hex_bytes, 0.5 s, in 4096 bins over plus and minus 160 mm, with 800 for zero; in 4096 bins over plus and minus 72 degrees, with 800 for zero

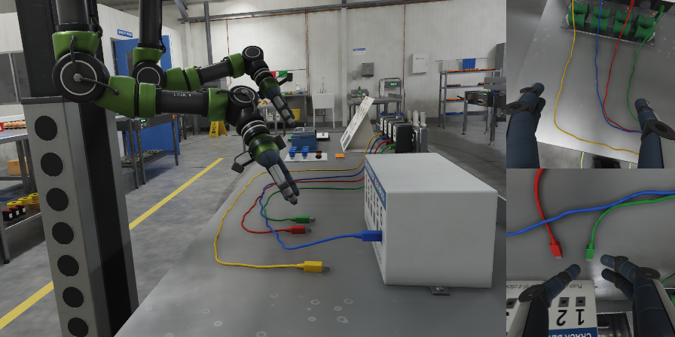R 72 244 863, 46 89 0, 1 0 100, 29, tips 0 -23 145, 12 23 147, -12 23 146. L 113 113 1296, 50 87 -1, -4 2 -100, 126, tips 0 75 145, 12 -74 147, -12 -74 147. Base. Camera 1160, -1 20 98, 100 6 0

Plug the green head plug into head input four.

7F77FA90C7F09887FAC51800800800800800800800800800800800800800800800000800800800800800800800800800800800800
